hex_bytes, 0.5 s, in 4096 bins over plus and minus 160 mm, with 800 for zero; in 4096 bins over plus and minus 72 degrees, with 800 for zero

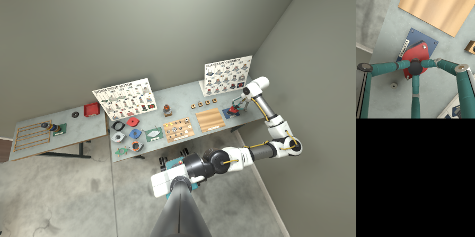R 483 887 446, -1 100 0, -22 0 98, 24, tips 0 -19 199, 16 9 199, -16 10 199. Base. Camera 1012, -1 93 36, 100 1 0

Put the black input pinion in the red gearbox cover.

80E7FB83E800800800F17800800800800800800800800800800800800
